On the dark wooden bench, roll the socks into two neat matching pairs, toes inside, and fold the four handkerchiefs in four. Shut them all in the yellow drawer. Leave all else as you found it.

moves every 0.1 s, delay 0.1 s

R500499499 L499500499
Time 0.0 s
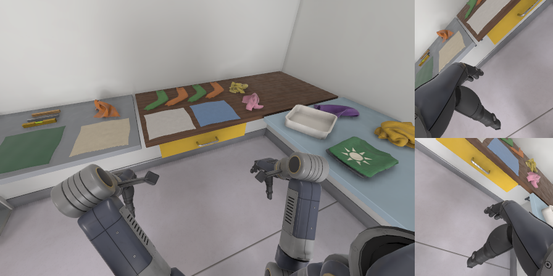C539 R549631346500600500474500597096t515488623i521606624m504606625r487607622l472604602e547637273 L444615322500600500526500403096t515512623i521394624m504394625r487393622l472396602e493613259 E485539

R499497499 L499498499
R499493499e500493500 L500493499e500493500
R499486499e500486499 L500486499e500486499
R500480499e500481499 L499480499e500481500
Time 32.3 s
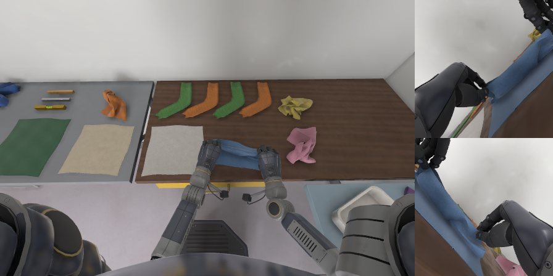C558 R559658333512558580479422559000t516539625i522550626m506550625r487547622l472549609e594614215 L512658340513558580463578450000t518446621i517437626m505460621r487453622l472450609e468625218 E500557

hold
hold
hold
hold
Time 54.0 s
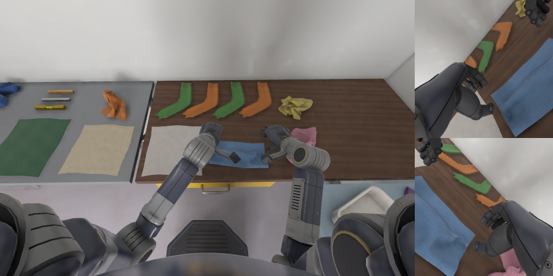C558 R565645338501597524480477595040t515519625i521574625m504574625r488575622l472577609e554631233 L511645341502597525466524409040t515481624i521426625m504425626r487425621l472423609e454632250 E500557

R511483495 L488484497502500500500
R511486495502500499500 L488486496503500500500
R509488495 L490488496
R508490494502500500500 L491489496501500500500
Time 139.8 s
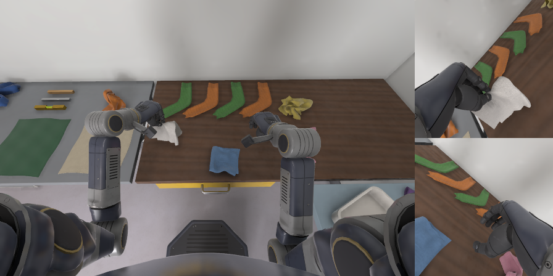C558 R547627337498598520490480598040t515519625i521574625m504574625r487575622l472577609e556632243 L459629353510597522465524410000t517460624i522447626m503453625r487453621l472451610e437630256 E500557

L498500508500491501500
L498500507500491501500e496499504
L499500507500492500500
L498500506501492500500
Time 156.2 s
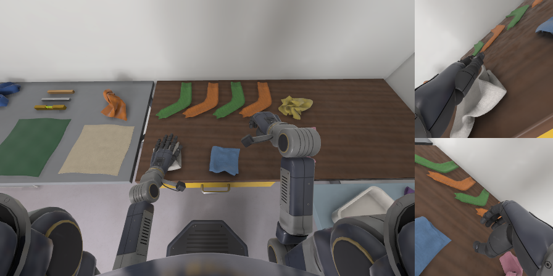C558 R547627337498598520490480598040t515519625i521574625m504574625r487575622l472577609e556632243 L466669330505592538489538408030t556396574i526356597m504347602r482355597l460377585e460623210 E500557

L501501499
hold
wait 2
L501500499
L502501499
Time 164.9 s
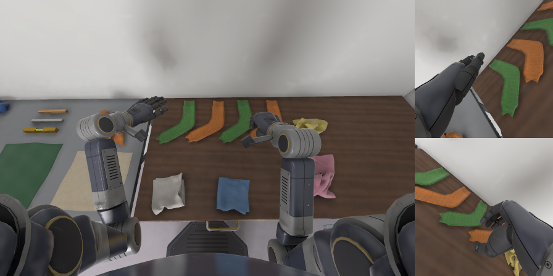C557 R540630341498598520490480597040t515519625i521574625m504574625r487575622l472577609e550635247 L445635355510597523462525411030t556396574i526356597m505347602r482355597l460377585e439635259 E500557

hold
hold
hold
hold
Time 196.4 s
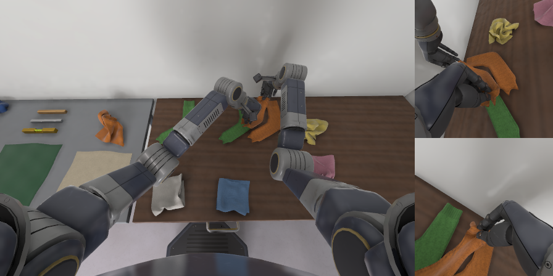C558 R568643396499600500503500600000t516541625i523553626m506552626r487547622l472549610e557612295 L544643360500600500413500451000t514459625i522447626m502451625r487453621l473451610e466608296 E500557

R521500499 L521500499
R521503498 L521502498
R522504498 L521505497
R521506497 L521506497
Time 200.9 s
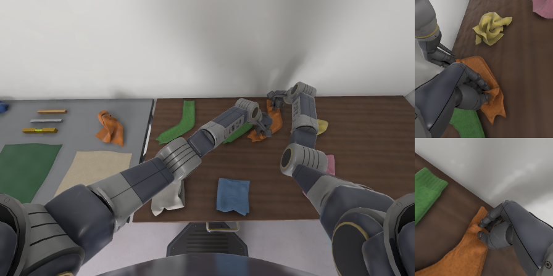C558 R584664397499600500503500600018t516532624i521564626m505566625r487567622l470568610e564609297 L559664359500600500413501451017t516467624i521435626m503434626r487432623l471431611e479602294 E500557

R499498502t500492500i500506500r501506499l502506499 L496499497t499509500i500494499m501494500r500495499l501494499
R499499501t500499500m500503500 L496499497t500501500
R499499501 L496499497t500499500r500498500
R500498501 L496499497
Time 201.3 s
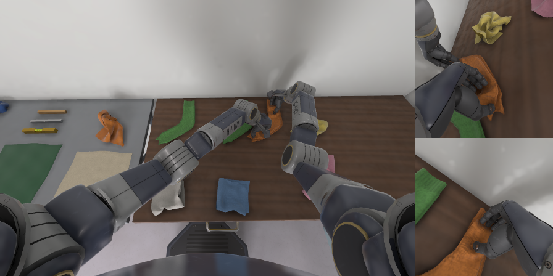C558 R584664399499600500503500600041t515519624i521574626m504574625r488574621l473577609e564608298 L558664358501600500413501451041t515481624i521425625m504426625r487425622l472423609e477604294 E500557

R500498502 L496499497
R499499502
R499499502 L497499498
R499499501 L496499497
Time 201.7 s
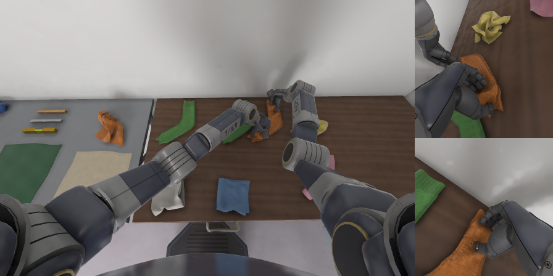C558 R584664400499600500503500600040t515519624i521574626m504574625r488575621l473577609e565606299 L557664358501600500413501451040t515481624i521425625m504425625r487425622l472423609e476605293 E500557

hold
hold
hold
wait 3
R498498498
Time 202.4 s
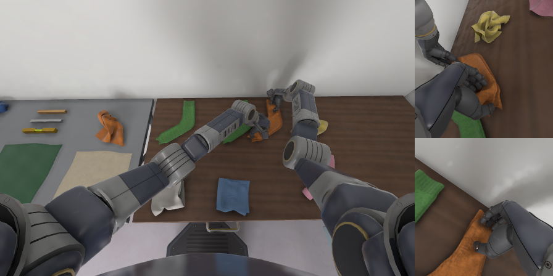C558 R584664400499600500503500600040t515519624i521574626m504574625r488575621l473577609e565606300 L556664357501600500413501451040t515481624i521425625m504425625r487425622l472423609e475606293 E500557

hold
hold
hold
R499496499 L499495499
R499492499 L499492499
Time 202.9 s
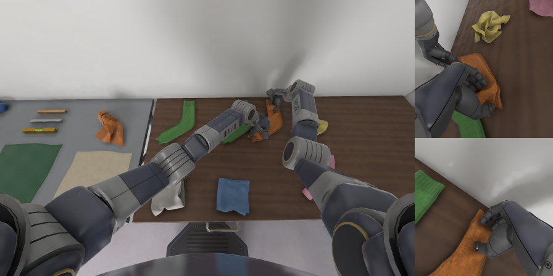C558 R584664400499600500503500600040t515519624i521574626m504574625r488575621l473577609e565606299 L556664357500600500413501451040t515481624i521425625m504425625r487425622l472423609e475606293 E500557

R499490498 L499490499
R499490498 L499490499
R499489498 L499489498
R499487499 L499488498
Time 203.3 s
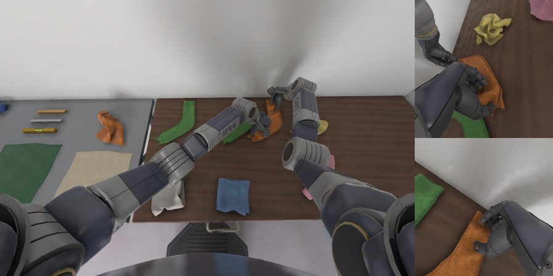C558 R584660400499600501503499600040t515519624i521574626m504574625r488575621l473577609e564606299 L556660357501600500413501451040t515481624i521425625m504425625r487425622l472423609e475606294 E500557

R499487499 L498488499
R499487499 L498488499
R499489498 L499489499
R498490498 L498491499500500501500
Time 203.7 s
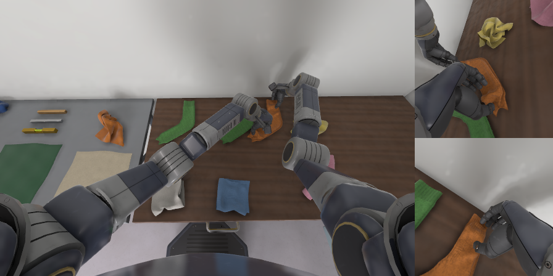C558 R584655400499600501503499600040t515519624i521574626m504574625r488575621l473577609e564606299 L556655357501600500413501451040t515481624i521425625m504425625r487425622l472423609e474606294 E500557

R495492499 L496491499500499501500
R492493499500499500500 L493492499500498500500
R487493499 L489493499e490503502
R482493498 L485494498500499500500
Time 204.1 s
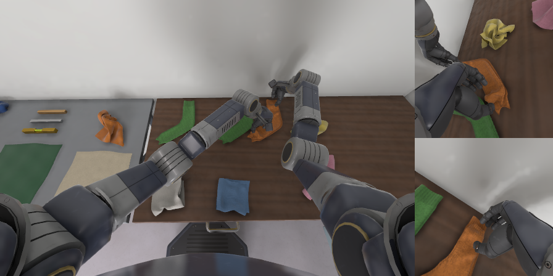C558 R582652400499600501502499600040t515519624i521574626m504574625r488575621l473577609e563607299 L554652358500600501414500449040t515481624i521425625m504425625r487425622l472423609e472607295 E500557

R478494498 L482494498500498500500
R476494499500499499500 L480495498
R474494499 L478496499499499500500
R473496498 L477496499499498500500
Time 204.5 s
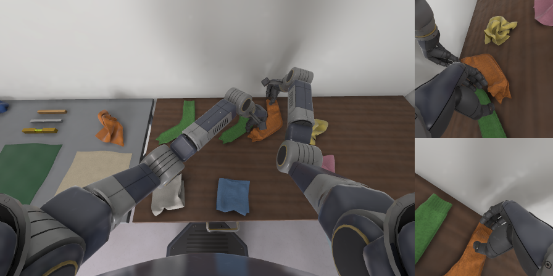C558 R573650400500600501501499600040t515519624i521574626m504574625r488575621l473577609e559609298 L546650357500600500415500447040t515481624i521425625m504425625r487425622l472423609e466611293 E500557

R473497498 L477497499
R474497499500499500500 L478498498500499500500
R475497499 L479498499500499500500
R477498498 L481498499
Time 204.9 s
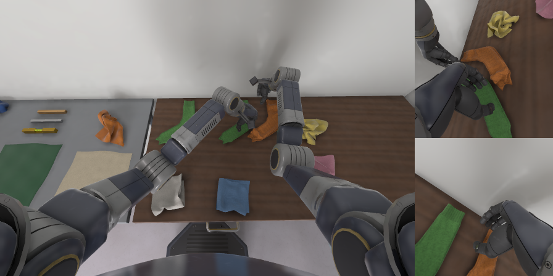C558 R561649400500600500500500600040t515519624i521574626m504574625r488575621l473577609e555610297 L537649357500600500416500446040t515481624i521425625m504425625r487425622l472423609e460615291 E500557

R479499498 L483498499500499500500
R481499499 L484499499
R483499499 L485500498
R485499499 L487499499
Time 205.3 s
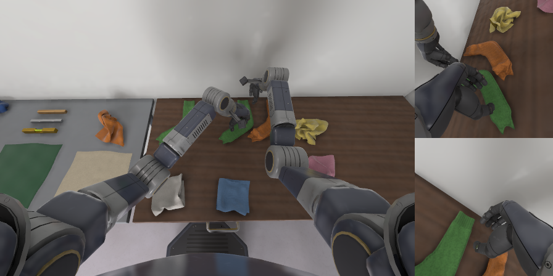C558 R553649400500600500500500600040t515519624i521574626m504574625r488575621l473577609e552611297 L530649357500600500417500444040t515481624i521425625m504425625r487425622l472423609e456618289 E500557

R491499499 L493498499
hold
hold
hold
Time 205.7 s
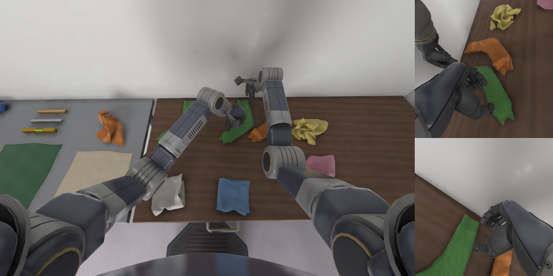C558 R550649400500600500500500600040t515519624i521574626m504574625r488575621l473577609e551611297 L527648357500600500417500445040t515481624i521425625m504425625r487425622l472423609e455618288 E500557

hold
hold
L500500500
hold
hold
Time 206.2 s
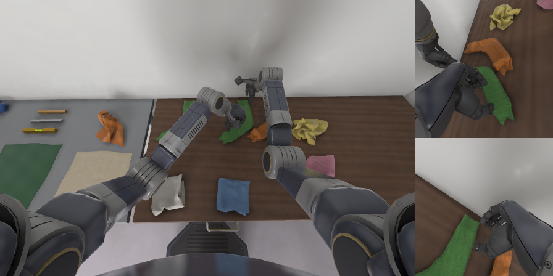C558 R550649400500600500500500600040t515519624i521574626m504574625r488575621l473577609e551611297 L528649357500600500417500445040t515481624i521425625m504425625r487425622l472423609e455618289 E500557

hold
R498502499 L498503498500499500500
R497505499500499500500 L496506498
R496508499 L495508498
R496510499 L495509499
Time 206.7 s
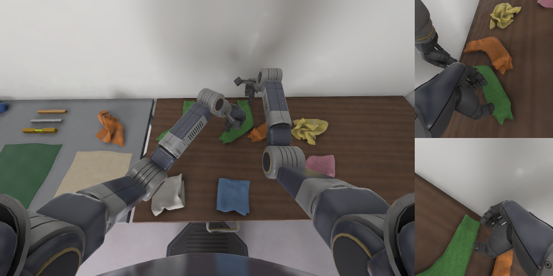C558 R549650400500600500499500600040t515519624i521574626m504574625r488575621l473577609e551611297 L527651357500600500417500444040t515481624i521425625m504425625r487425622l472423609e455619287 E500557

R496511500 L495512498
R496512500 L494513498
R496513500 L495514498
R496514499 L496513498
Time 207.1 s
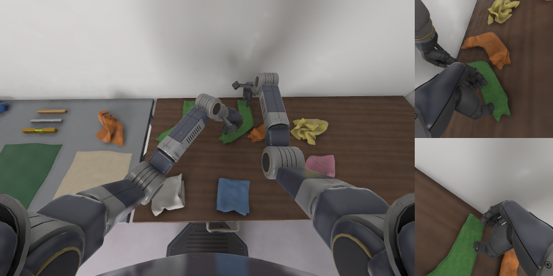C558 R547656401500600500499500600040t515519624i521574626m504574625r488575621l473577609e550611297 L525656357500600500417500444040t515481624i521425625m504425625r487425622l472423609e454621285 E500557

R498512499 L497513498
R499511499 L498511499
R500509499 L499509499
R500507499500500500500 L500508499
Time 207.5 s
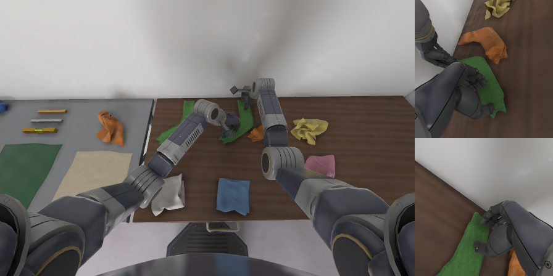C558 R547662401500600500499500600040t515519624i521574626m504574625r488575621l473577609e550611297 L524662356500600500417500444040t515481624i521425625m504425625r487425622l472423609e453622284 E500557

R500506499 L500506499
R499504499 L499505499
R499503499 L499503499
L500502499
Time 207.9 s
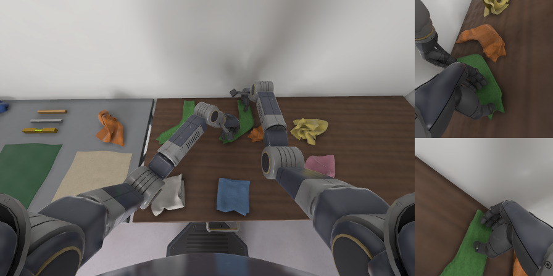C558 R547665401500600500499500600040t515519624i521574626m504574625r488575621l473577609e550611297 L524665357500600500417500444040t515481624i521425625m504425625r487425622l472423609e453622283 E500557

R500500499
hold
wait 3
L499500499
R499501498
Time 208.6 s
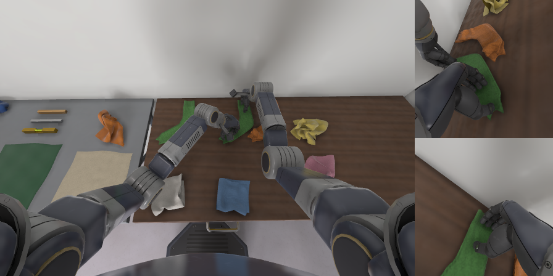C558 R547665401500600500499500600040t515519624i521574626m504574625r488575621l473577609e550611297 L524665357500600500417500444040t515481624i521425625m504425625r487425622l472423609e453622283 E500557

L499501499
R500501499 L499502499
R500502499
L499502499
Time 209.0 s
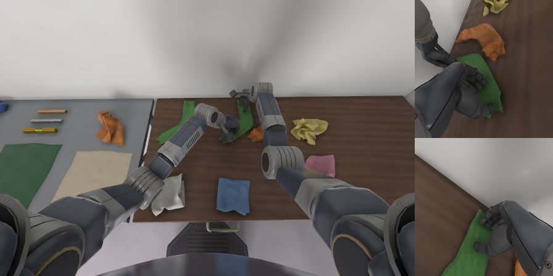C558 R547666401500600500499500600040t515519624i521574626m504574625r488575621l473577609e550611297 L524665357500600500417500444040t515481624i521425625m504425625r487425622l472423609e453622283 E500557

R500503498 L499503499
hold
Ri500501499 Li501500501
R500504498 L499503499
Rt501501500m500500501
L500504498m499500500
hold
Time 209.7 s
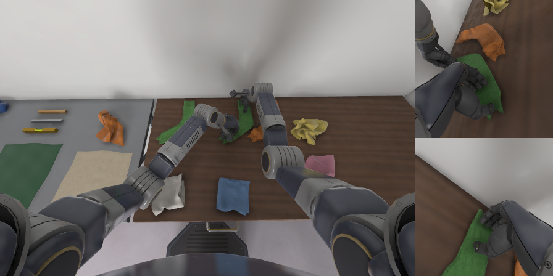C558 R547666402500600501499499600040t515519624i521575625m504574625r488575621l473577609e550611298 L524666357501600500417501444040t515481624i521426626m503426625r487425622l472423609e453622284 E500557

hold
Rt500505500i500497501m500496500r500496500l500496500 Lt500496500i500506500m500504501r500504500l500504500
R500504497m500495500r500495500l500495500 L500504499t500495500r500505500
R500504495t500505500i500496500m500495500r500495500l500495500 L501503500t500495500i500507500m501505500r500505500l501505500
R500504495t500505500i500495500m500495500r500495500l500495500 L501503500t500495500i500507500m500506500r500505500l501505500
R500504495t500504500i500495500m500495500r500495500l500495500 L501503500t500496500i500507500m500506500r500505500l500505500
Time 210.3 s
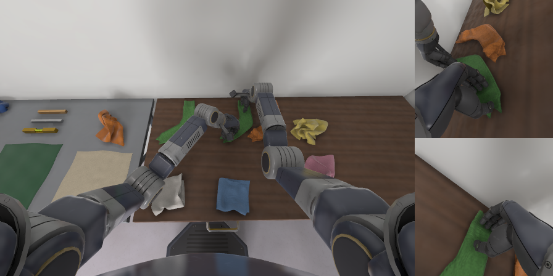C558 R547666401500600501499499600032t515523624i521571625m504569625r488570621l473572609e550611297 L525665358501600500417501444030t515476624i521431626m504431625r487431622l472428609e454621284 E500557

R500504495t500504500i500495500m500495500r500495500l500495500 L501504500t500496500i500508499m500505500r500505500l500505500
R500504494t500504500i500495500m500495500r500495500l500495500 L502504500t500495500i500508499m500506500r500505500l500505500
R500504494t500504500i500495500m500495500r500495500l500495500 L501503499t500495500i500507500m500505500r500505500l500505500
R500504495t500504500i500495500m500495500r500495500l500495500 L501503499t500495500i500506500m500505500r500505500l500506500
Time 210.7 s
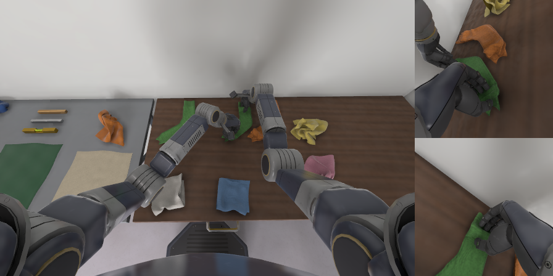C558 R547666400500600501499499600021t515528624i521565625m504562625r488563621l472565609e550613295 L526665358501600500417501444017t515471625i521440626m504439625r487437622l472434609e455621285 E500557

R499504494t500504500i500495500m500495500r500495500l500495500 L501503500t500495500i500506500m500505500r500505500l500506500
R499504494t500504500i500495500m500495500r500495500l500495500 L502503500t500495500i500507499m500505500r500506500l500506500
R500504495t500504500i500495500m500495500r500495500l500495500 L502502500500500501500t500495500i500507499m500505500r500506500l500506500
R500504495t500504500i500495500m500495500r500495500l500495500 L501502500t500494500i500507499m500505500r500506500l500506500
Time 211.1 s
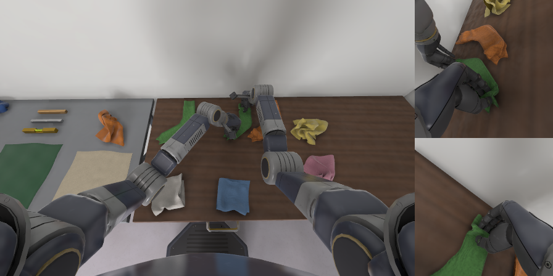C558 R547666399500600501499499600010t515532624i521559626m504556625r488557622l472559609e550614294 L527665359501600500417501444004t515465625i521447626m504445625r487444622l472442610e455620286 E500557

R500504494t500505500i500495500m500495500r500495500l500495500 L501502500t500494500m500505500r500506500l500506500
R500504494t500505500i500494500m500495500r500495500l500495500 L502502500t500493499i499505498m500505500r500506500l501506500
Rt500505500i500494500m500495500r500495500l500495500 Lt500495499i499503499
R500505497t500505500i500493499m500495500r500496500l501496500 L500501499t502480493i499510496m500504498
